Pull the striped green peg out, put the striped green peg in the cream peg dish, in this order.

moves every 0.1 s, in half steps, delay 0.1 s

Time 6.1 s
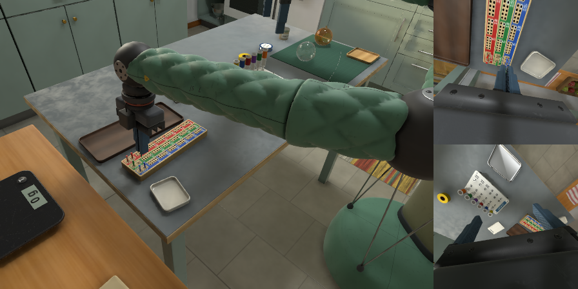C542 R539576456500600500515500401110e580540574 L462628383490599488576500435003e574557319

L569524425474500520500e534492423
L564538432474500520500e529500439
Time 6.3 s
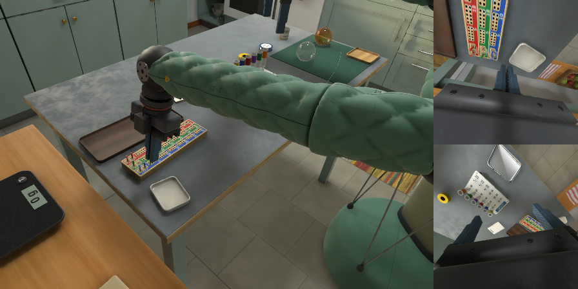C542 R540576456500600500515500401110e580540574 L469630375482596480576500435003e578554310

R500498500 L551542446478500518500
L535538468484500513500
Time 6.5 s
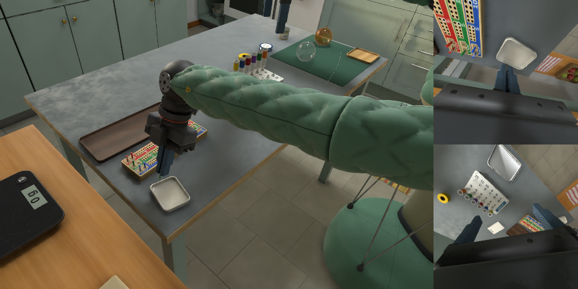C542 R539576456500600500515500401110e580540574 L474635369475593472576500435003e581554303

L518522484490500507500
hold
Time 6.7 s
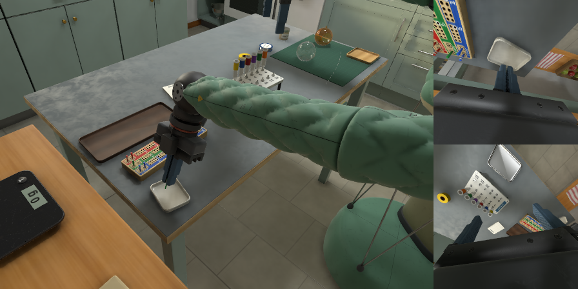C542 R539576456500600500515500401110e580540574 L476638367473591468576500435003e582554302

R504496498 L504498498
hold
hold
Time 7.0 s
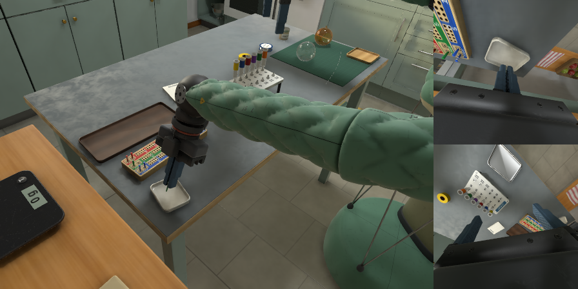C542 R539576456500600500515500401110e580540574 L477638367473591468576500435003e582554301

L501496497
L502504499
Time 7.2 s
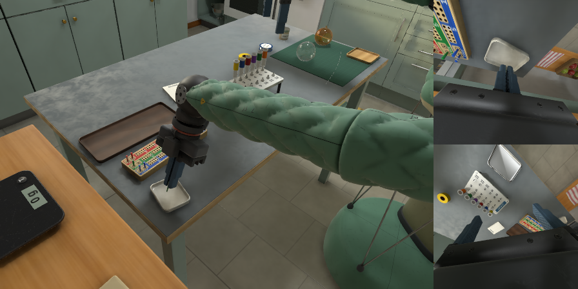C542 R539576456500600500515500401110e580540574 L477638367473591468576500435003e582554301

L502518499
L502524499
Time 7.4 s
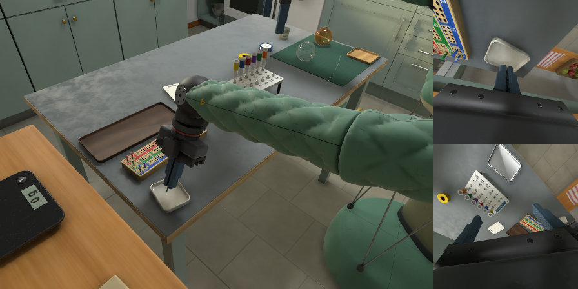C542 R539576457500600500515500401110e580540574 L477640367473591468576500435003e582556302

L501520497
L504508498
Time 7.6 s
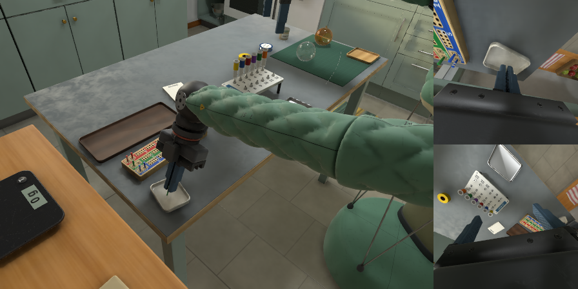C542 R539576456500600500515500401110e580540574 L476642367473591468576500435003e582557302

L504502498
L504498498
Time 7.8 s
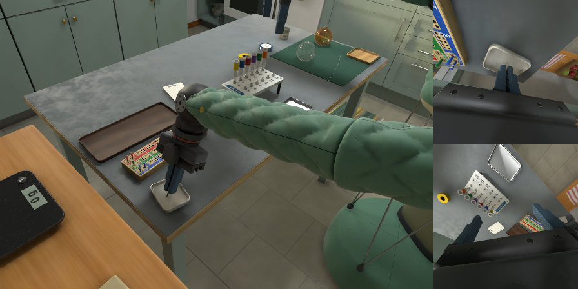C542 R539576456500600500515500401110e580540574 L476643367473591468576500435003e582557302

hold
hold
L502498499500500500523
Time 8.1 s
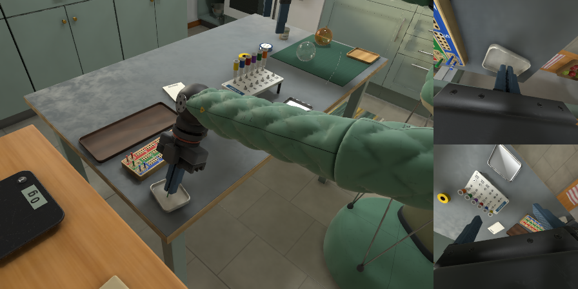C542 R539576456500600500515500401110e580540574 L477643367473591468576500435003e582558302

hold
hold
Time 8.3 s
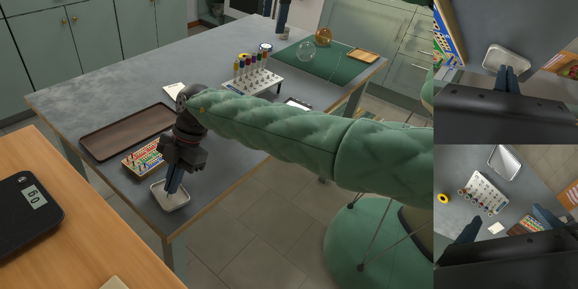C542 R539576456500600500515500401110e580540574 L476643367473591468576500435024e582558302

hold
L504484500e493500513
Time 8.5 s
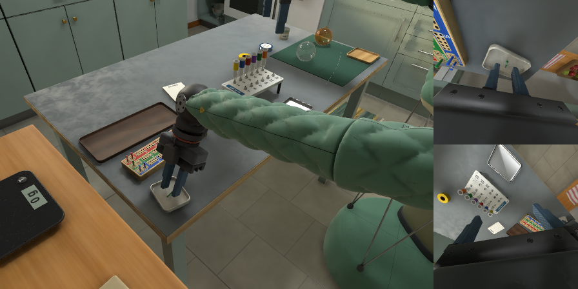C542 R539576456500600500515500401110e580540574 L477643367473591468576500435026e582558302

L507462505e493486513
L512432510500500500540e496474509
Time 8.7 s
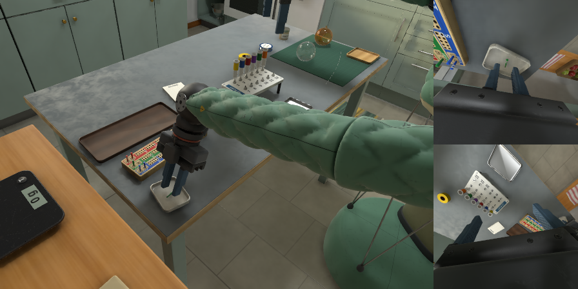C542 R539576456500600500515500401110e580540574 L477640367473591468576500435026e582555302

L515408512500500500540e500462504
L516400514500500500523e502462504
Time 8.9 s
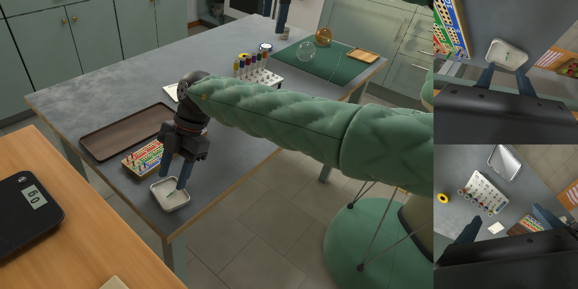C542 R539576456500600500515500401110e580540574 L478632369473591468576499435066e583550301

L515404515e501464506
L513430511
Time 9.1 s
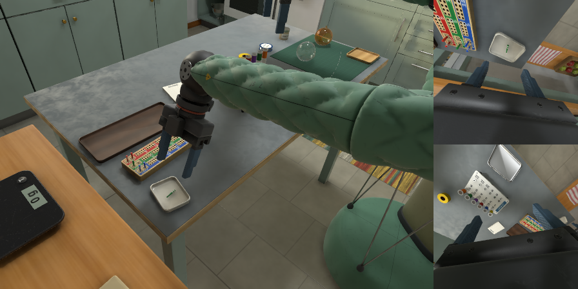C542 R539576457500600500515500401110e580540574 L480622370472590468576500435070e584545300

L507464505
hold
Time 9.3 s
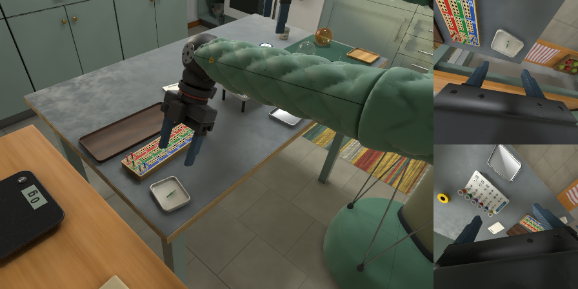C542 R539576457500600500515500401110e580540574 L481617371473590467576500435070e584543300

hold
hold
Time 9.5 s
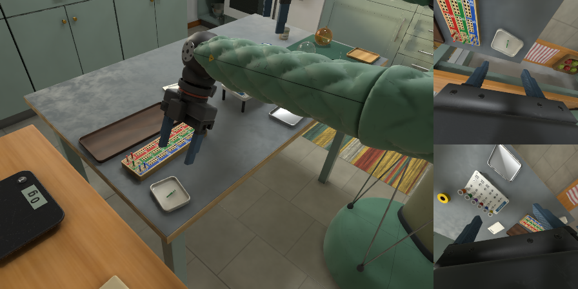C542 R539576456500600500515500401110e580540574 L480618371473591467576499435070e584543300

hold
hold
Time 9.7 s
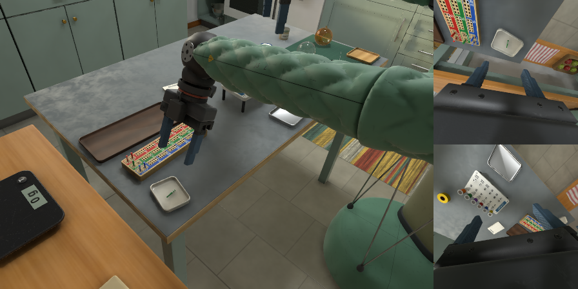C542 R539576456500600500515500401110e580540574 L480618371473591467576499435070e584543300

hold
hold
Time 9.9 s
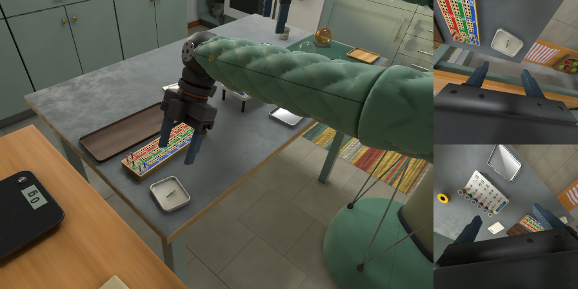C542 R539576456500600500515500401110e580540574 L480618371473591467576499435070e584543301

hold
hold
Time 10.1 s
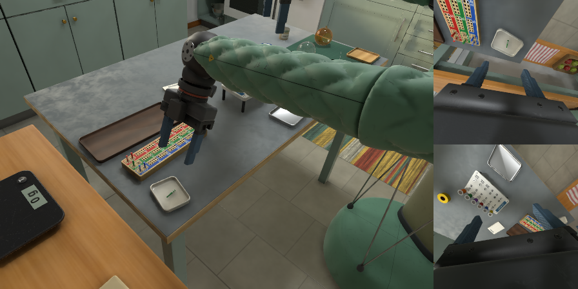C542 R539576456500600500515500401110e580540574 L480618371473591467576499435070e584543301

hold
hold
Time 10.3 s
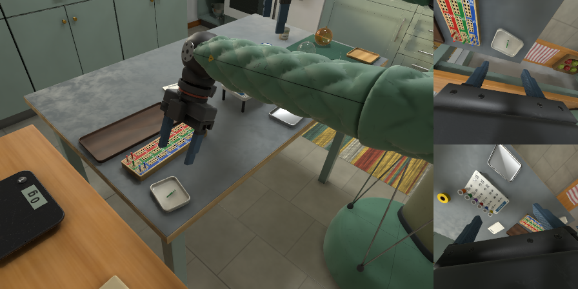C542 R539576456500600500515500401110e580540574 L480618371473591467576499435070e584543301

hold
hold
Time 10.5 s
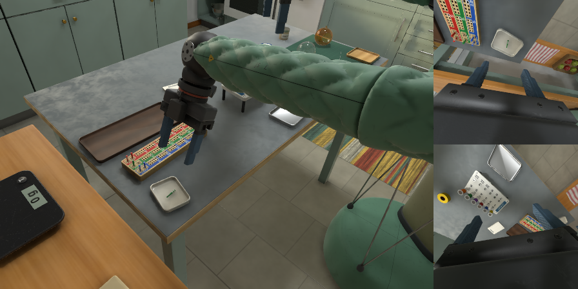C542 R539576456500600500515500401110e580540574 L480618371473591467576499435070e584543301

done
